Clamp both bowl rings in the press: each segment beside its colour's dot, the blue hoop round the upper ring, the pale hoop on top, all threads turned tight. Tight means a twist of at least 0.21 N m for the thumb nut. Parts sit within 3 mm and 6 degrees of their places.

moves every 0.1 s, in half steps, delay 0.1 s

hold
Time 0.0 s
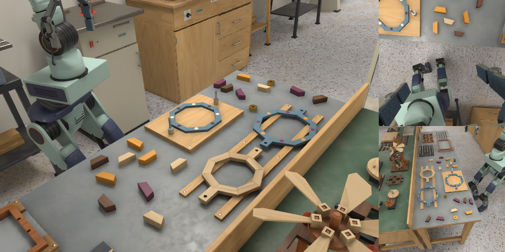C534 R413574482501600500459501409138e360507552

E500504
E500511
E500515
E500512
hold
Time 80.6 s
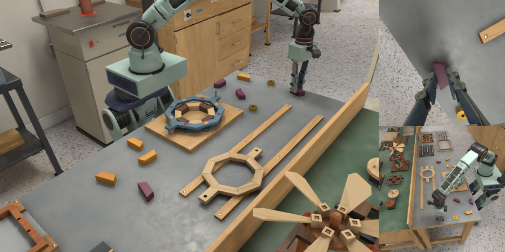C534 R603654540500600500415500447023e526545554

R461470479500504500500
R430462463501512498500
R407466451500520500500
R396470446500526500500
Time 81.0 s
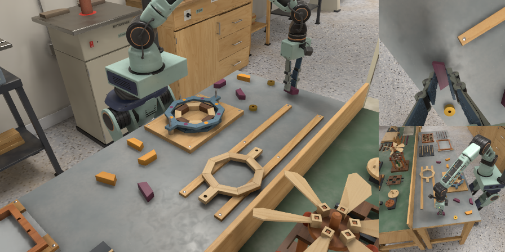C534 R592649535501600500412501452023e519536552

R393474443500532503500
R393478443500534503500
R394480442500538503500
R391480442500540503500
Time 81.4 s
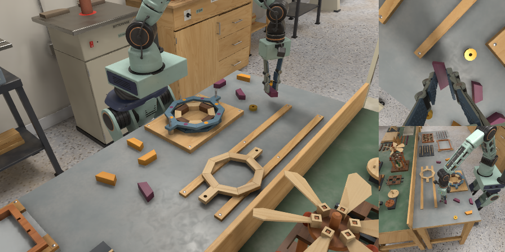C534 R569643522501600500403501475023e504523549

R393480443500540503500
R393480443500540503500
R393480443499538502500
R394480442499536502500
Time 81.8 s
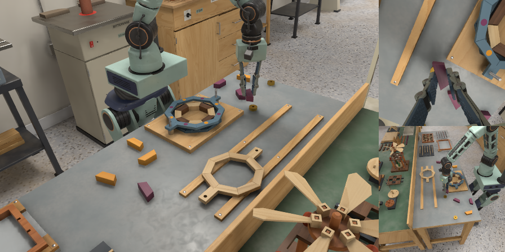C534 R545639510501600500400501505023e490515547

R394482442500534503500
R396488443500530503500
R400496446500526503500
R422506460499518502500
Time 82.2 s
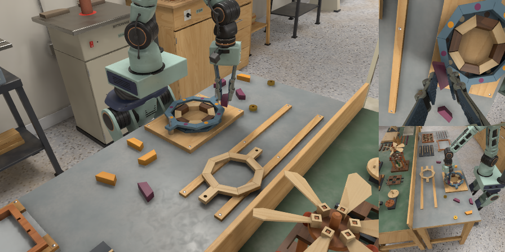C534 R522636498501600501404501529023e477510545

R452514474499510502500
R478512486
hold
hold
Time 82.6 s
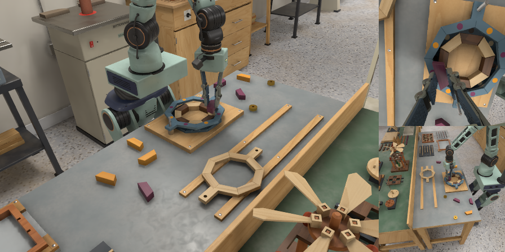C534 R513638493500600500406500535023e473509544

hold
R500506500499502502500
R499514502499504502500
R499522502
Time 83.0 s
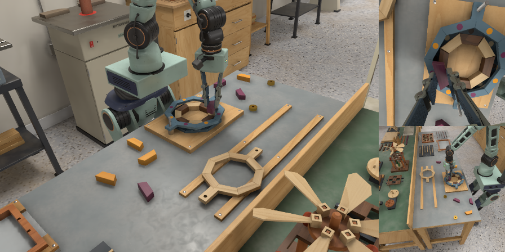C534 R513639493499600500407500536023e474509544

R500526500
R504522498
R506514499
R506508499
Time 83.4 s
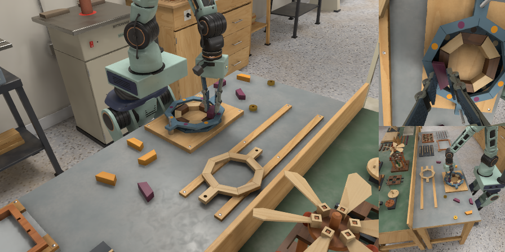C534 R513644492499600500407499537023e478511542

R503506500
R500504500
hold
hold
R500502500500500500511
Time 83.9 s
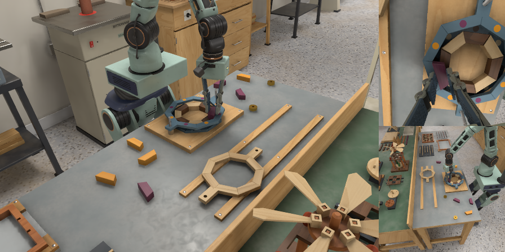C534 R514645492500600500407500537023e479511541

hold
hold
hold
R497486498
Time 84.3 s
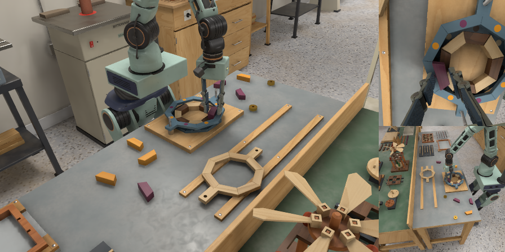C534 R514645492500600500407500537034e479511541

R492462494500498500500
R475446479500490500504
R448444459500480500500
R425458440502468501500
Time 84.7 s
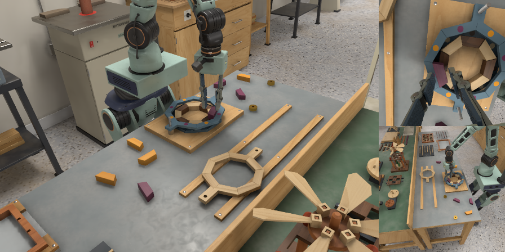C534 R511638490500600499406500534034e474509543

R414478432502460501500
R412496428502454501500
R407506424500448500500
R407514427500444500500e514512458
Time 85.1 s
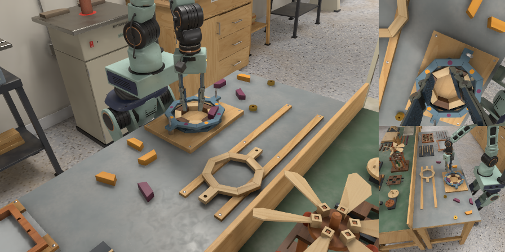C534 R494632476500600500400500506038e468509540

R407516427499440502500
R409516428499440502500
R407514427499440502500
R407516427500440503500
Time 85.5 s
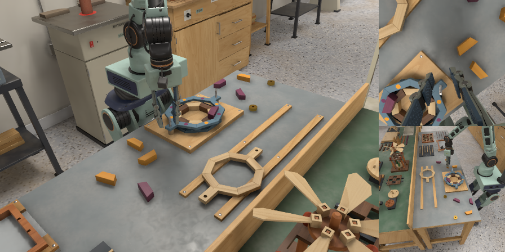C534 R474635460501600500407501464038e470512529

R409516428502440501500
R410516426500444500500
R409516428498448499500
R409518428497452500500
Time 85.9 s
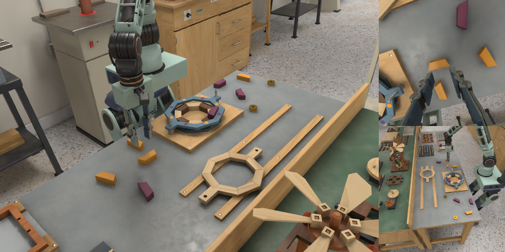C534 R454639444500600501430501428038e466517513

R411518429499458502500
R425516440499468502500
R444516454497480500500
R469512475497490500500
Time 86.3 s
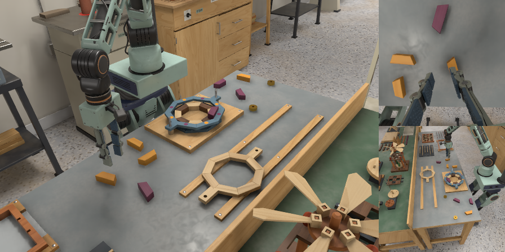C534 R435642429500600501456501410038e458526499

hold
R500500497
hold
R500500500500500500500
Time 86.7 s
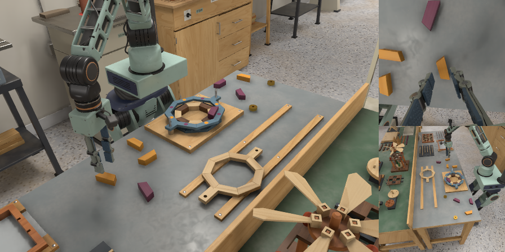C534 R431644426500600500460500408038e455528496

hold
hold
R498522499
R496546499500502500500e505520479
R497554500
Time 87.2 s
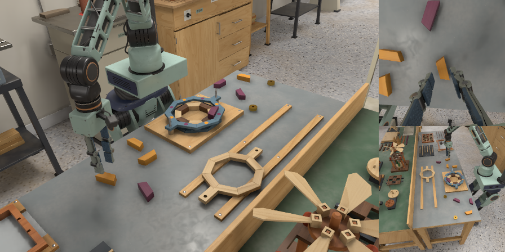C534 R431645426500600500460500408038e455529495

R500542500
R500524500
R500508500
hold
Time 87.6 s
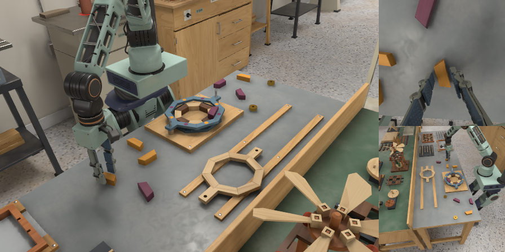C534 R430655426500600500459500409038e456533491

R500500500500500500474
R500500500
hold
hold
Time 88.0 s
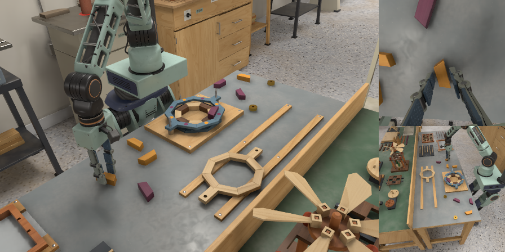C534 R431655426500600500459500409031e456533491

hold
hold
hold
hold
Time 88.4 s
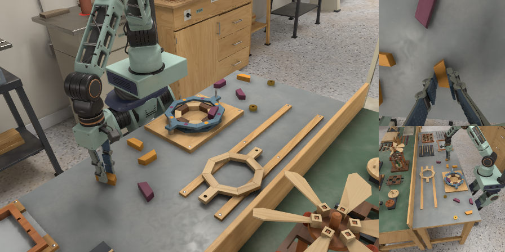C534 R431655426500600500459500409023e456533491

R514482511
R534462525500496500500
R558452546500488500500
R577452561500482500500
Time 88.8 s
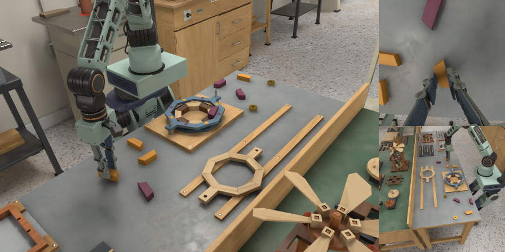C534 R434651428500600500460500408023e457529495

R587456567502476501500
R592458570503472500500
R594462572503468500500
R594462572501464498500
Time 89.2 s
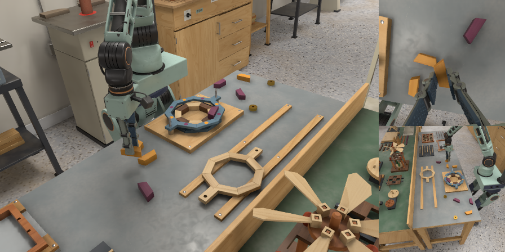C534 R452641442500600499476499403023e462518511

R594462572503464500500
R592464570503464500500
R592466570503464500500
R594466572501464498500
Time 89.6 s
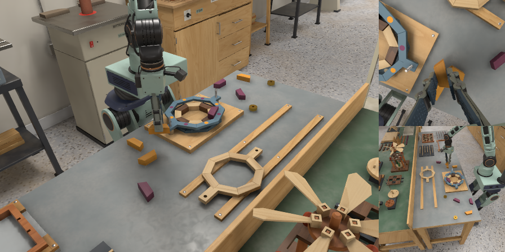C534 R472633458499600499503499400023e463511528

R597472574501464498500
R594484574501468498500
R587512567501472498500
R576538559501476498500
